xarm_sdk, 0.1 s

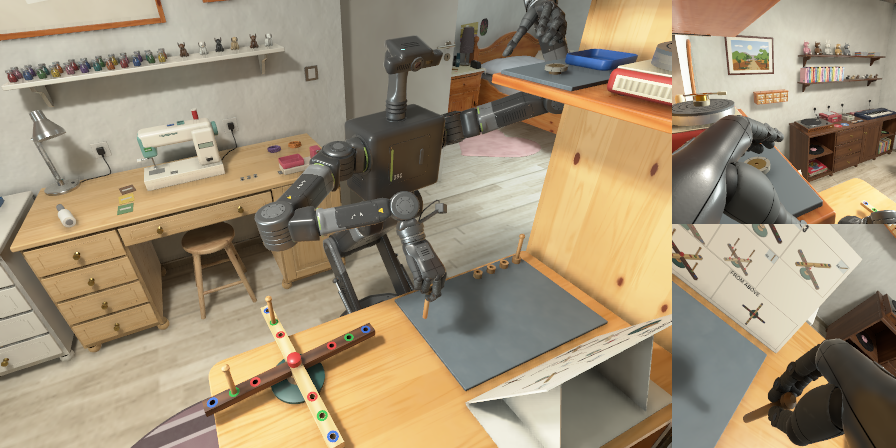R 453 -219 176, 0 -1 -100, 100 -6 0, 3, tips 15 36 124, 24 52 125, 5 56 126, -10 43 56, -22 42 51. L 333 114 680, 14 -74 -65, -88 21 -43, 96, tips 15 12 123, 21 -106 124, 4 -106 125, -13 -107 122, -28 -104 102. Base. Camera 968 -710 848, -75 37 -55, 48 88 -7
right.set_servo_cartesian([452.9, -219.2, 176.4, 180.0, 0.6, 86.8])
right.set_gripper_position(26)
right.move_thumb(15.2, 36.0, 123.9)
right.move_index(23.8, 52.1, 125.2)
right.move_middle(5.5, 55.7, 125.5)
right.move_ring(-10.0, 43.1, 55.9)
right.move_little(-22.0, 41.5, 51.0)
left.set_servo_cartesian([332.9, 114.3, 679.6, -146.7, -38.7, -125.5])
left.set_gripper_position(850)
left.move_thumb(15.1, 12.0, 123.1)
left.move_index(21.1, -105.7, 124.2)
left.move_middle(4.0, -106.2, 125.3)
left.move_ring(-12.5, -106.9, 121.5)
left.move_little(-28.1, -104.4, 102.2)
base.move(0.0, 0.0, 0.0)

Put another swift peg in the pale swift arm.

right.set_servo_cartesian([469.7, -288.1, 176.4, 179.5, 0.8, 80.7])
right.set_gripper_position(3)
right.move_thumb(14.2, 45.0, 120.9)
right.move_index(23.6, 51.1, 124.9)
right.move_middle(5.5, 48.7, 121.5)
right.move_ring(-10.1, 43.3, 55.6)
right.move_little(-21.7, 41.5, 51.1)
left.set_servo_cartesian([332.8, 113.9, 679.6, -146.7, -38.7, -125.5])
base.move(-0.2, -0.2, 0.0)
